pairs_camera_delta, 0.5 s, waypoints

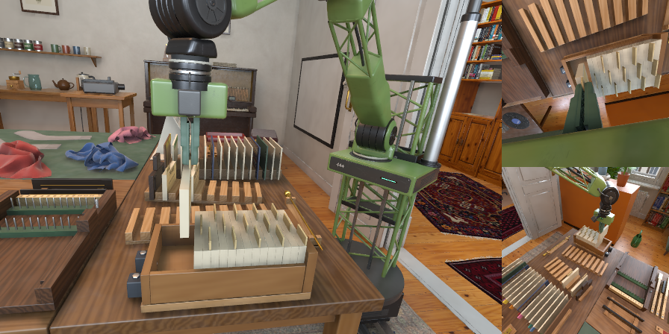R -103 -1 467, -7 95 32, 98 1 19, 2. Base. Camera 346, 7 -95 -31

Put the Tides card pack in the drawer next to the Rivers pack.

position x=-3 y=+39 z=+14 rotation rx=-0.1 ry=+0.0 rz=+0.0 grip=-2 | base forward=+0 left=+0 turn_left=+0.0
